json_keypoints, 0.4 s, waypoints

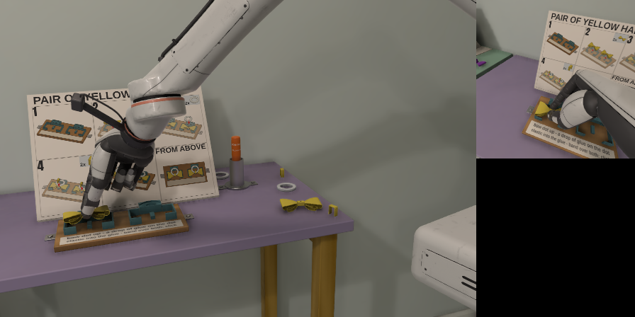R 704 479 57, 11 44 -89, 97 -25 0, 0, tips 21 51 177, 23 77 179, 9 63 93, -14 60 83, -30 58 75. Base. Camera -153 652 393, 82 -50 -29, -53 -85 -3
{"arm": {"points": [690.6, 426.0, 163.6, 694.1, 481.3, 56.7, 713.5, 476.3, 56.6], "thumb": [21.4, 51.1, 176.7], "index": [23.3, 76.8, 179.0], "middle": [9.4, 63.0, 92.7], "ring": [-13.9, 60.0, 82.7], "little": [-30.5, 57.9, 75.1]}, "base": [0.0, 0.0, 0.000]}

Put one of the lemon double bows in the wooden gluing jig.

{"arm": {"points": [685.1, 424.7, 162.8, 693.9, 479.9, 56.1, 713.0, 474.2, 56.6], "thumb": [22.4, 56.3, 175.4], "index": [23.6, 71.2, 177.4], "middle": [9.4, 63.0, 95.1], "ring": [-13.9, 58.9, 84.0], "little": [-29.9, 57.9, 75.3]}, "base": [-0.2, 0.1, 0.000]}
